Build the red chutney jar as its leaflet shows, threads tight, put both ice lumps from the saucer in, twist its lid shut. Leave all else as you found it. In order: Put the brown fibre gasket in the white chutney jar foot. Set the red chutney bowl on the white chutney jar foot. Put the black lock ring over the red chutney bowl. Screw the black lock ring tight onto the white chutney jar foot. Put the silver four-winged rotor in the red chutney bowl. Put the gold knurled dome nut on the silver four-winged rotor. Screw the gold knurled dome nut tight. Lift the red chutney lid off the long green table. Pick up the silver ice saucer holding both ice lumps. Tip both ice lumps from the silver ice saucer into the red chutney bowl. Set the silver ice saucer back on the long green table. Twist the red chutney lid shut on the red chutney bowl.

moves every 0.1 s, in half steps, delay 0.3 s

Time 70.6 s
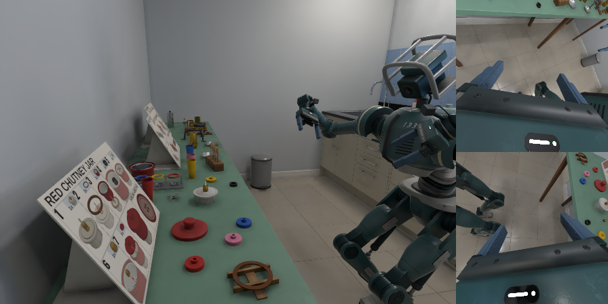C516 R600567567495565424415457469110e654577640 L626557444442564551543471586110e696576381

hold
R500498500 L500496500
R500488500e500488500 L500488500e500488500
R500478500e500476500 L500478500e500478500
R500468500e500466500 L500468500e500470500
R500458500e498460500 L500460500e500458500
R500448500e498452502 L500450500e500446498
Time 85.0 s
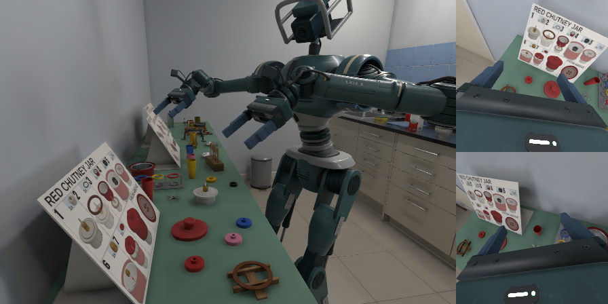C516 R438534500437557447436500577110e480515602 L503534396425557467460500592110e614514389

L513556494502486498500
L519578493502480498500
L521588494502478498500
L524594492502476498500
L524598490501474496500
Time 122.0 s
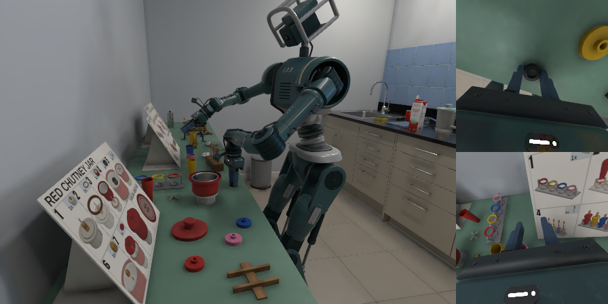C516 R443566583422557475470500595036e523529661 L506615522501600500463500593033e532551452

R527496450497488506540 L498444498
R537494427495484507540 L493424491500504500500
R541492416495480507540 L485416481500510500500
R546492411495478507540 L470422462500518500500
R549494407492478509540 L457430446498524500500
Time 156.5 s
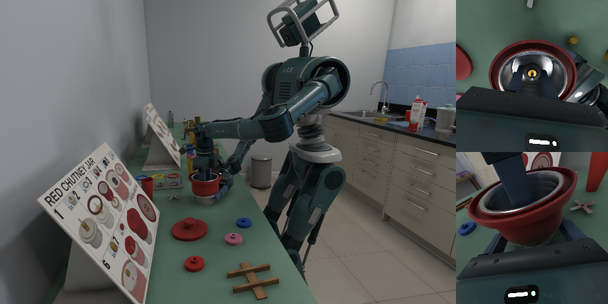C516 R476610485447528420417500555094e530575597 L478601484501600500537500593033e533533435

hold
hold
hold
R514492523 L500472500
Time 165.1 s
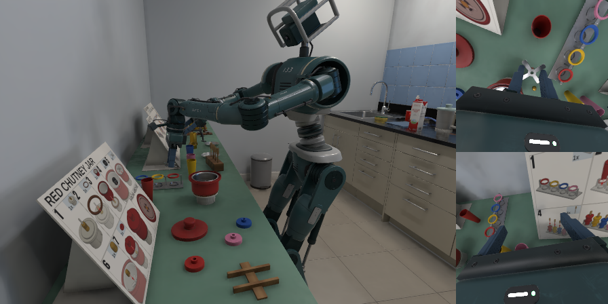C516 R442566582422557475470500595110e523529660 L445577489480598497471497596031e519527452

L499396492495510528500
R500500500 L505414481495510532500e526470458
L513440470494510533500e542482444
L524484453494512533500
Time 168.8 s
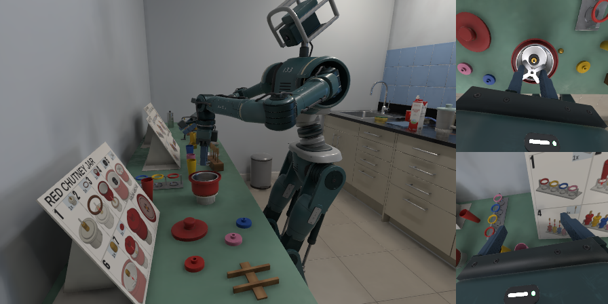C516 R442566582422557475470500595110e523529660 L478577483496600500505500600031e534524431

L500516500
L500508500
hold
hold
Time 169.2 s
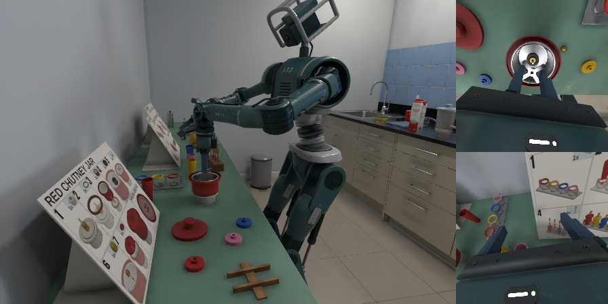C516 R442566582422557475470500595110e523529660 L479585484500600499505501600031e533527433

L500500500
hold
L500500500500500498500
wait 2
L498514502
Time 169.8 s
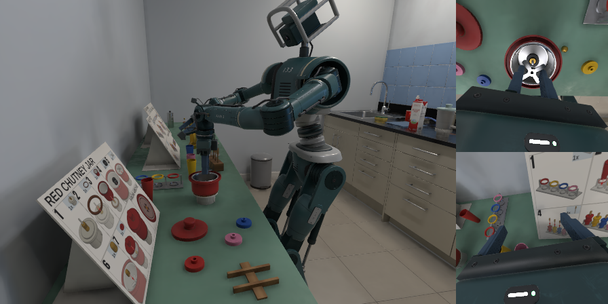C516 R442566582422557475470500595110e523529660 L479586484499600499505501600031e533528433

L495530503502500500500
L498532502
L500524500
L500512500500500502500
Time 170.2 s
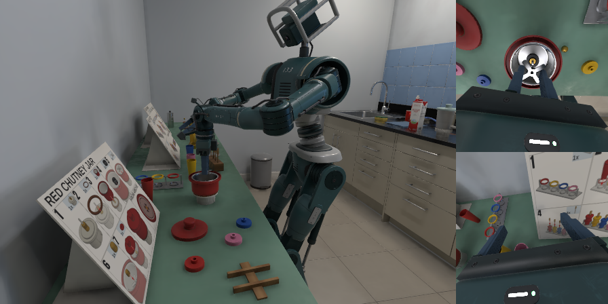C516 R442566582422557475470500595110e523529660 L478588484500600500504500600031e533529434

hold
L500500500
hold
hold
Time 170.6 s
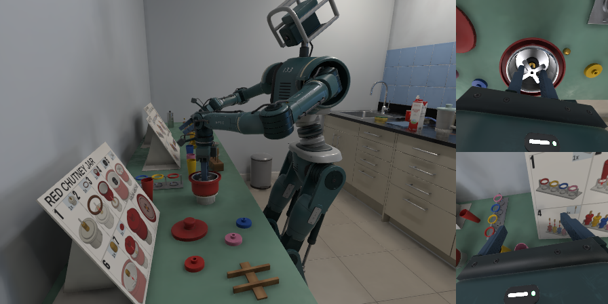C516 R442566582422557475470500595110e523529660 L478592485499600500505500600031e533530434

L500504500
L500510500
L500512500
L500510500
L500510500
L500510500
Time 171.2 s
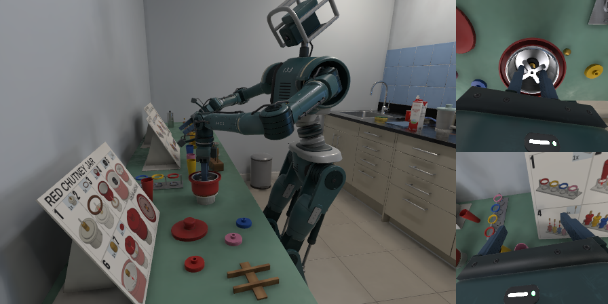C516 R442566582422557475470500595110e523529660 L478593484499600500504500600031e534531434

L500510500500500498500
L500512500
L502512500
L502510500
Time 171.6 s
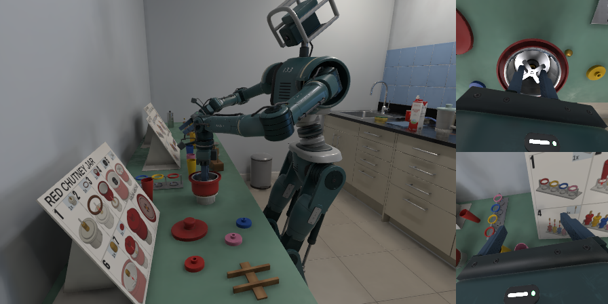C516 R442566582422557475470500595110e523529660 L478596484500600500505500600031e534532435

L500510500
L500510500
L500500500
hold
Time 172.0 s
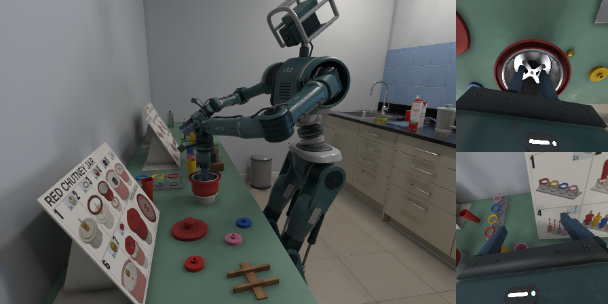C516 R442566582422557475470500595110e523529660 L478598485500600500504500600031e534533435

hold
hold
hold
hold
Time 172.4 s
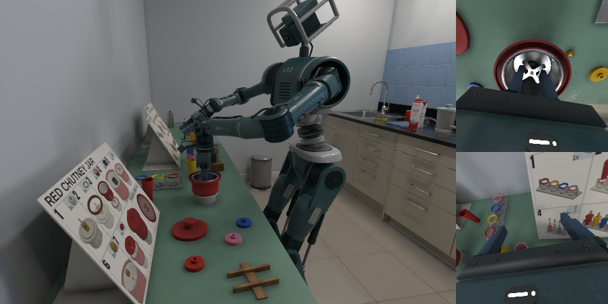C516 R442566582422557475470500595110e523529660 L478598485500600500505500600031e534533435

L500500500500500500510
L500500500500500500509
hold
hold
hold
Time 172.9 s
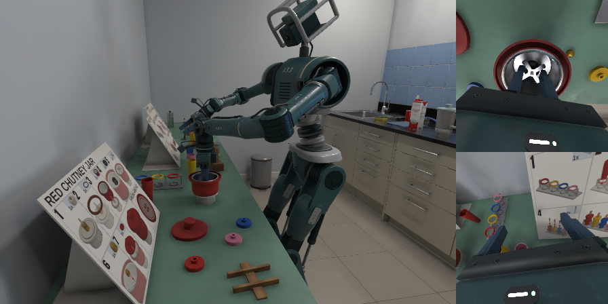C516 R442566582422557475470500595110e523529660 L478598485500600500504500600036e534533435

hold
L500472500500500500496
L498442500
L498422502500496500500
L499420506500490500500
L496440510500480500500
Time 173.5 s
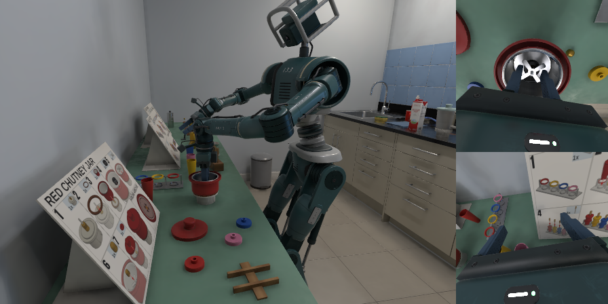C516 R442566582422557475470500595110e523529660 L478596485500600500505500600036e534532435

L493464515498470500500
L493482519498464500500
L493488519500464500500
L493490517500464500500
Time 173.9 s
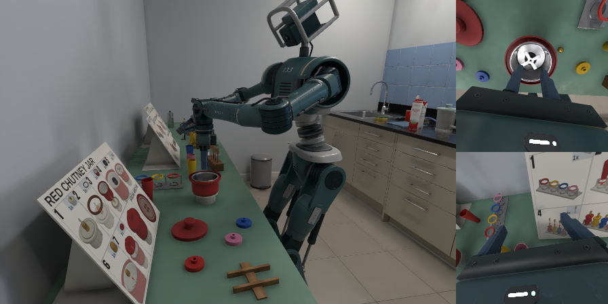C516 R442566582422557475470500595110e523529660 L478579486500600500494500600036e531526434

L493490517500464500500
L493490517500464500500
L493488519500464500500
L493488517500464500500
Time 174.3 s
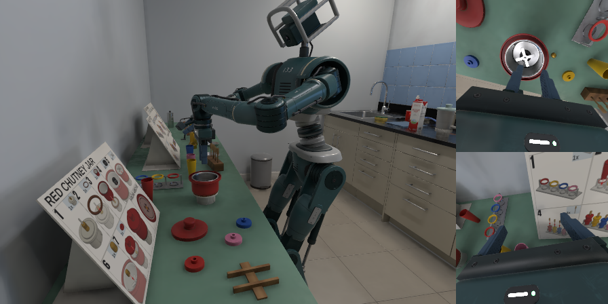C516 R442566582422557475470500595110e523529660 L476577490500600500467500594036e528526437

L493490519500464500500
L493490517500464500500e490494510
L493490517500464500500
L493490517500464500500
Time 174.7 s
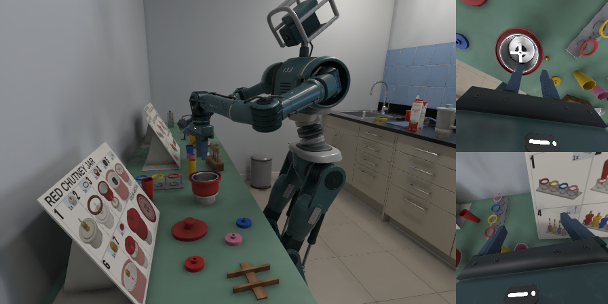C516 R442566582422557475470500595110e523529660 L474574494500600500443500582036e526527441

L493490519500464500500
L493492519500464500500
L495494517500464500500
L495496517500464500500
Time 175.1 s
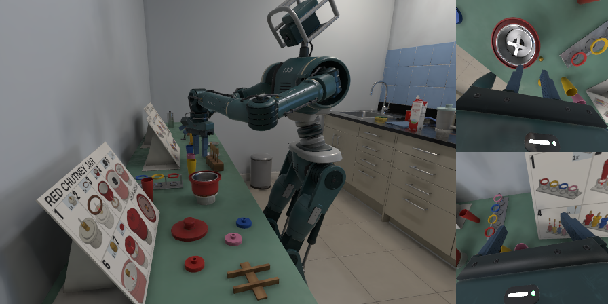C516 R442566582422557475470500595110e523529660 L473572498500600500423500563036e523526444

L493496519500464500500
L493498519500464500500
L493502519500464502500
L493506517500464502500
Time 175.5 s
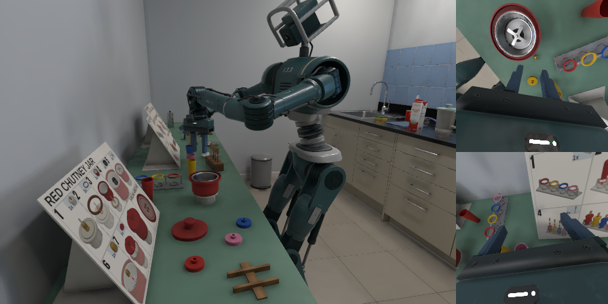C516 R442566582422557475470500595110e523529660 L472571501500600500410500543036e522526446

L493510517500464500500
L493518517500464500500
L495528519500466500500
L495548517502466500500
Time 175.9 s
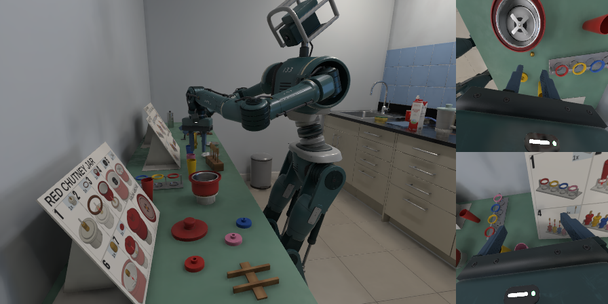C516 R442566582422557475470500595110e523529660 L470571505500600500401500517036e520528450

L493568515502468500500
L496580511500476500500e505530515
L497578508500486502500
L499566506500490502500
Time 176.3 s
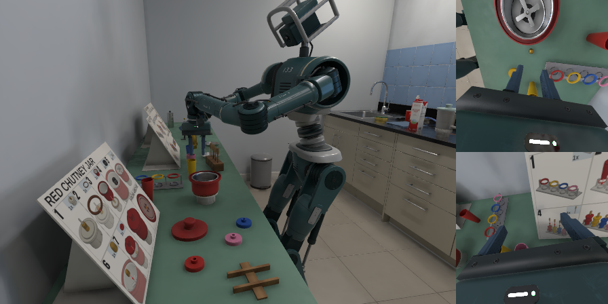C516 R442566582422557475470500595110e523529660 L469577509500600500400500491036e519532454

L499552504500492500500
L500538502500494500500
L500530502500496500500
L500518502
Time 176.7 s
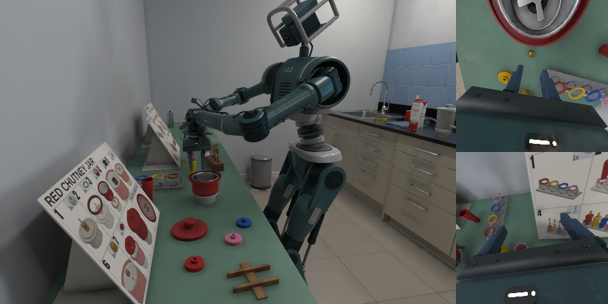C516 R442566582422557475470500595110e523529660 L468594511500600500403500477036e521538457

L500508502
hold
hold
hold
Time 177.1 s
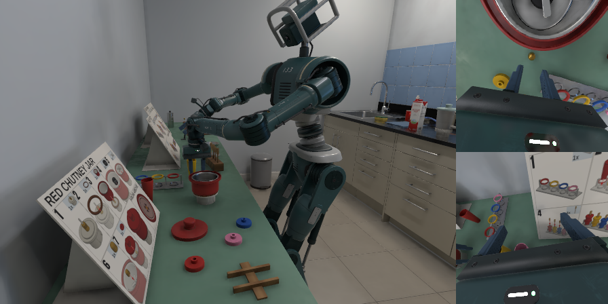C516 R442566582422557475470500595110e523529660 L468600511500600499404500474036e521541459

L503526494502498500500
L508548489
L508552487
L506540491
L503530492
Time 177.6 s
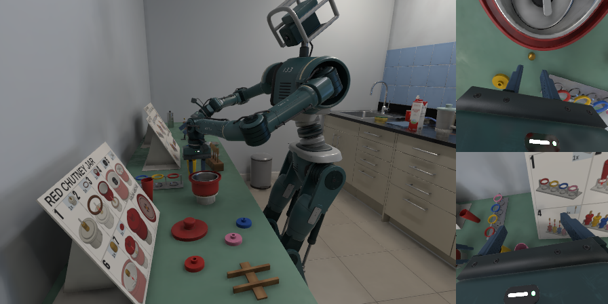C516 R442566582422557475470500595110e523529660 L468604511500600500404500473036e523543459

L503522494
L501512496
hold
L500502500
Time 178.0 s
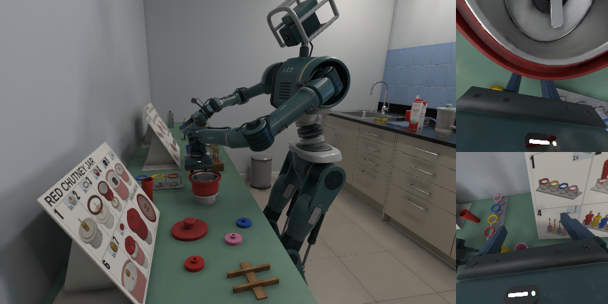C516 R442566582422557475470500595110e523529660 L469612509500600500404500473036e525546459

hold
L500500500
hold
hold
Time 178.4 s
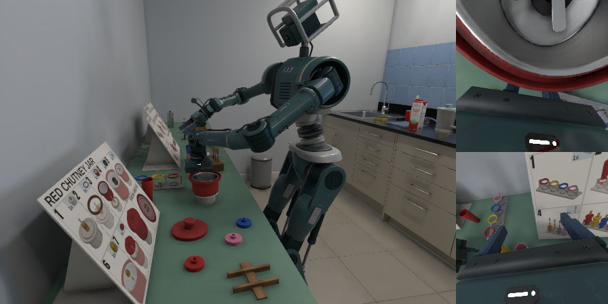C516 R442566582422557475470500595110e523529660 L469614508500600500404500473036e525546459

L500502500500500500471
L500504500
L500504500
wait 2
R512498476498494502500 L500472500
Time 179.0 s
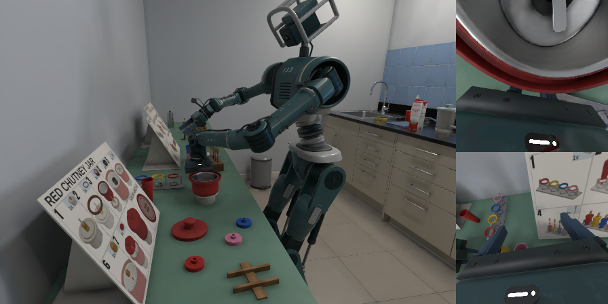C516 R442566582422557475470500595110e523529660 L469614508500600500404500473019e525547459

R527496450497488506500 L500442500
R539494430495484507500 L498416498
R544492420495482507500 L501404496498502500500
R548492411495478507500 L501396492e486454477
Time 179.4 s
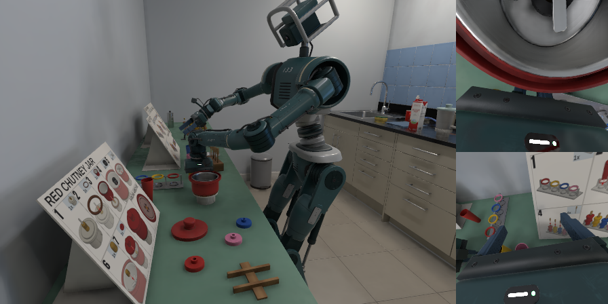C516 R443566581422557473468501595110e522530660 L470612508500600500404500473017e525546458

R550492409492478509500 L504396489500502500500e488452476
R551492407492478509500 L504394489500504498500
R551492405492478509500 L507394485500506498500
R551492407492478509500 L511404471500508500500
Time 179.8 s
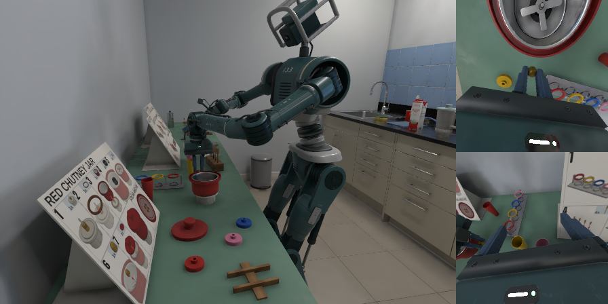C516 R452565564424551461455502590110e519535655 L470592508499600500403499474017e522538454

R552492410494478509500 L516422454498512500500e509450457
R552492410494478509500 L523476435498516498500e526462442
R553492408492476509500 L527528426500518498500e545496437
R553496408493476507500 L526560431500516498500e550518446
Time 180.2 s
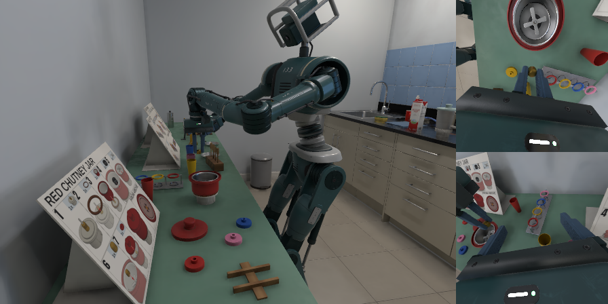C516 R463563544428544446441503581110e515543647 L471570504499600500402499478017e521529449

R552502412495478507500 L519564447500514500500
R547522419494480509500 L511560469
R544542424493482507500 L506554487
R535564441495486505500 L501540496498502500500
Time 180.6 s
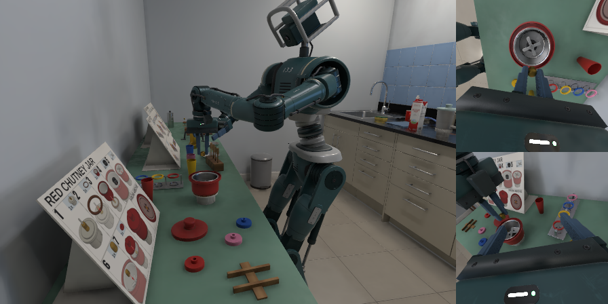C516 R475562523436537432428502569110e512550635 L477572489500600500401500490017e529526436

R526580456495490503500 L500528498
R517590471497492504500 L500518500500500500500
R512594480498494502500 L500510500
R511588486500496502500
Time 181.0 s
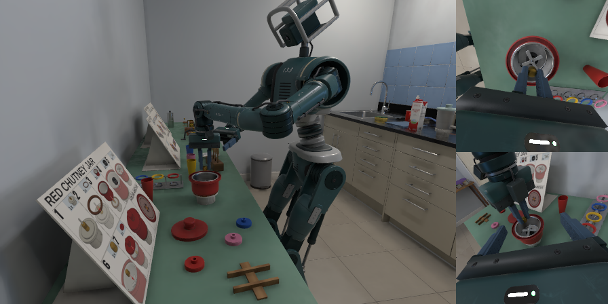C516 R484571507444531423420501559110e514559624 L478583485500600499400500494017e533530434

R508574487500496502500
R506560489
R506546491
R503534494
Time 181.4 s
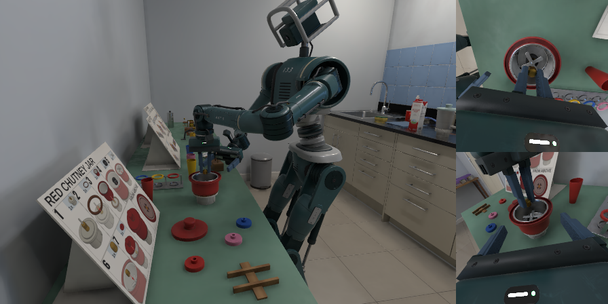C516 R487590502447528420417500555110e523568620 L478586485500600499400500494017e534531434

R503526494498498500500
R503516496
R500508500
hold
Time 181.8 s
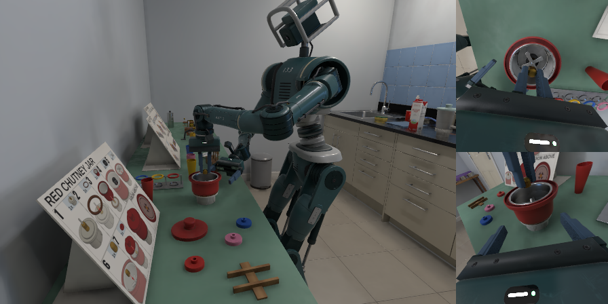C516 R488601500448528419416500554110e530573616 L478586485500600499400500494017e533531434

hold
hold
R482510485 L500500500500484500500
R465520470502500500500 L500500500500464500500
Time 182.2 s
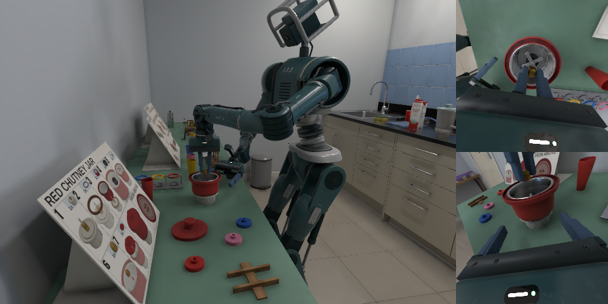C516 R488603500449527419416500554110e530573616 L478586485500600499400500494017e533531434

R459522458 L500502500500440500500
R463520455 L500500500500422500500
R472516461 L500500500500414502500
R479512468 L500500500500412502500e504508501
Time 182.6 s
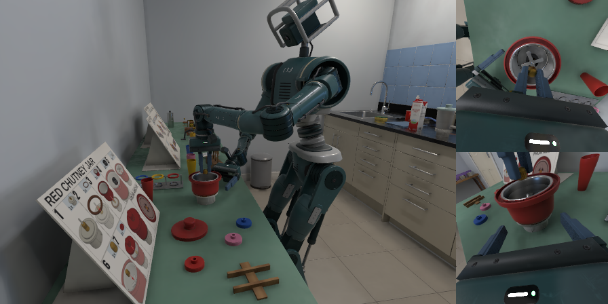C516 R483606495448528419416500554110e529574612 L478586485500600499403500476017e534532435

R484510475 L500500500502412500500
R487506481 L498498500502412500500
R493502491 L500500500500416500500
L502500500500426500500
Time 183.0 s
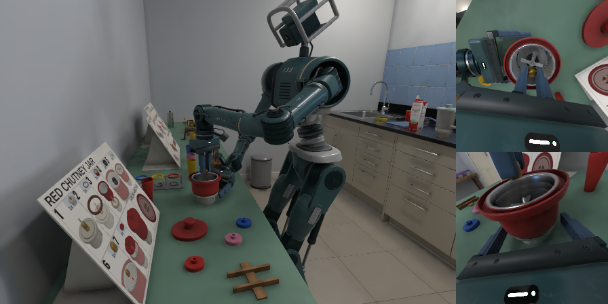C516 R477609487448528419416500554110e528574600 L478586485500600499443499418017e534535435

L500500502500452500500
R500502500 L500500500500476500500
L500500500500490500500
hold
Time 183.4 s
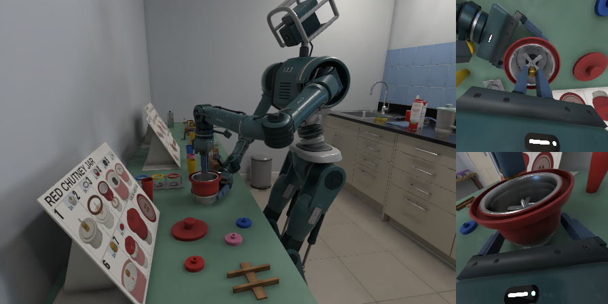C516 R476610486448528419416500554110e528574598 L478586485500600500489500401017e535537436

L500500500
hold
hold
R500500500500500500470
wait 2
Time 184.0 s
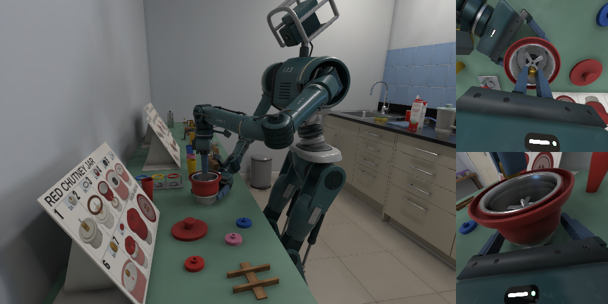C516 R476610486448528419416500554110e528574598 L478586485500600500496500400017e535538436

hold
hold
hold
hold
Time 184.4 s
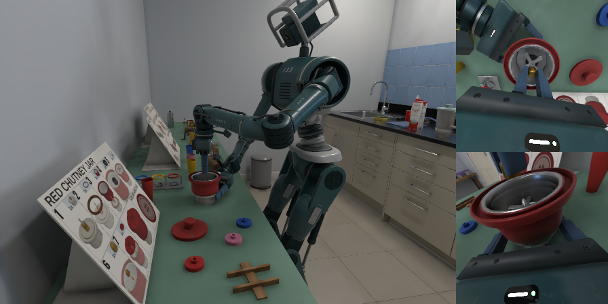C516 R476610486448528419416500554094e528574598 L478586485500600500496500400017e535538436

hold
L498514500
L496528499
L498532500502500500500
L500524500
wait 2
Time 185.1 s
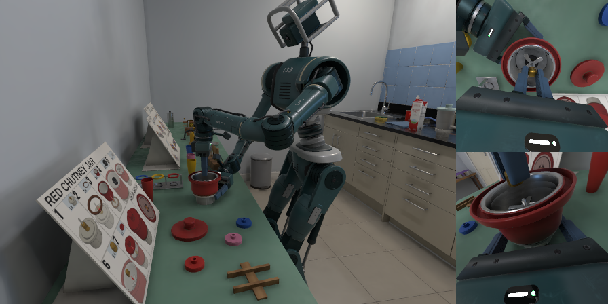C516 R476610486448528419416500554094e528574598 L478589485500600499496499400017e535539437

L498500500
hold
hold
L500504502
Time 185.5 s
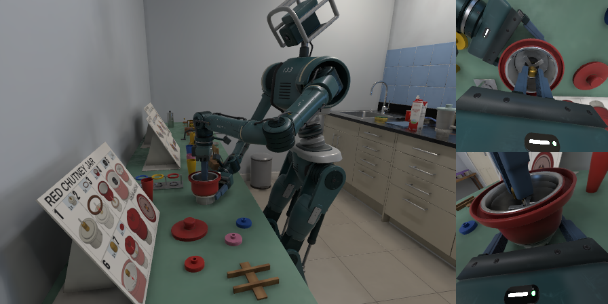C516 R476610486448528419416500554094e528574598 L478592485500600500496500400017e536540437

L500508502
L500510502
L500510500
L500510500
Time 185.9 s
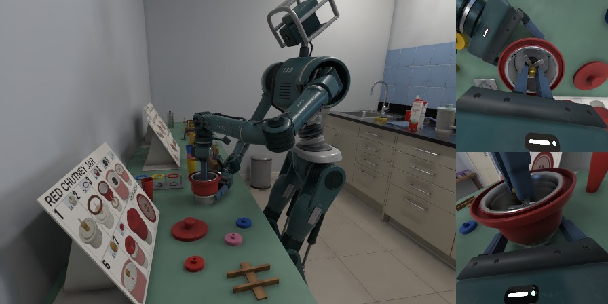C516 R476610486448528419416500554094e528574598 L478593485500600500496500400017e536540437

L500510500e498498500
L500506502e498496500
hold
L500500500
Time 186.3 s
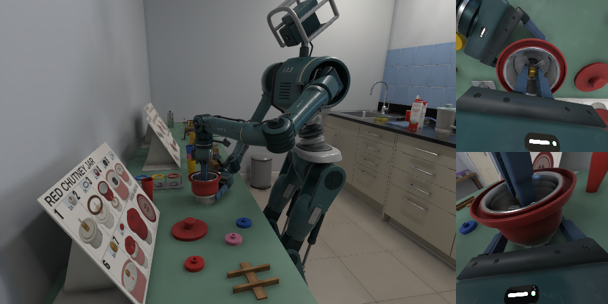C516 R476610486448528419416500554094e528574598 L478595485500600500496500400017e536541438

hold
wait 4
L500500500500506500500
L500502502500522500500
L500502500500546500500
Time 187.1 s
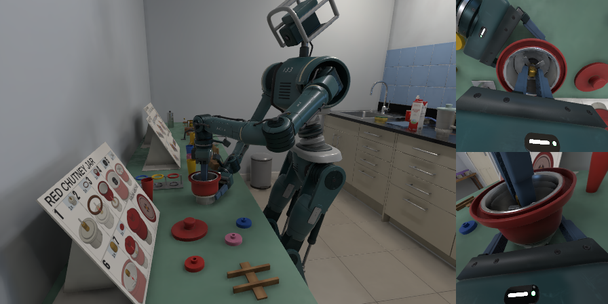C516 R476610486448528419416500554094e528574598 L478595485500600500496500400017e536540437

L500504500500572500500
L500502500498588500500
L500504500498594500500
L500504500500592500500
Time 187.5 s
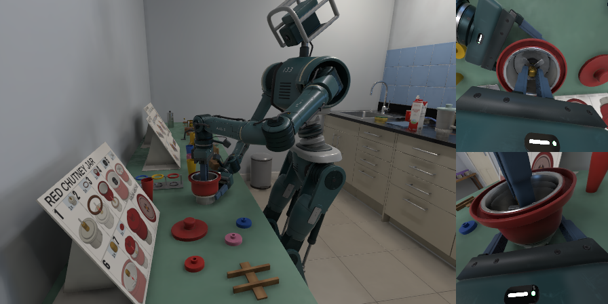C516 R476610486448528419416500554094e528574598 L478595485500600500478500402017e536539437

L500502500500594500500
L500504500500594500500
L500504500500594500500
L500502500500596502500
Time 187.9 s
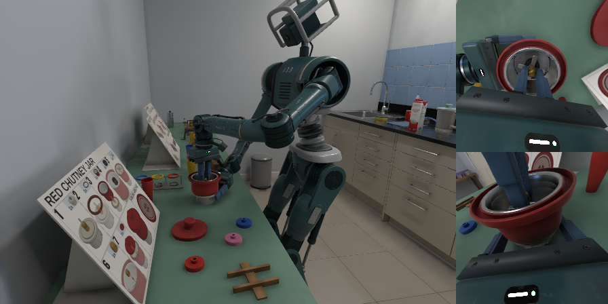C516 R476610486448528419416500554094e528574598 L478595485500600500422500437017e535537436

L500502500498596502500
L500504500498594500500
L500504500500594500500
L500502500500594500500
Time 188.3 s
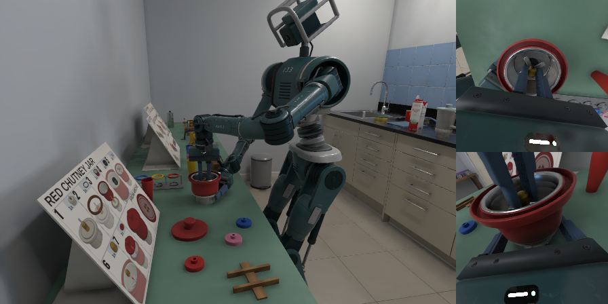C516 R476610486448528419416500554094e528574598 L478595485500600500400500502017e534534435

L500502500500594500500
L498504500500594500500
L498504500500592500500
L498502500500568500500
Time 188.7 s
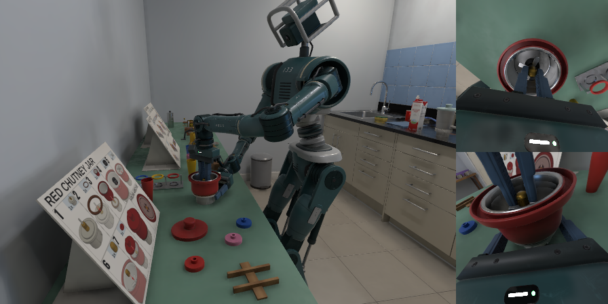C516 R476610486448528419416500554094e528574598 L478595485500600500431500573017e533531435

L500502500500544500500
L500502500500534500500
L498502500500532500500
L498502500500530500500
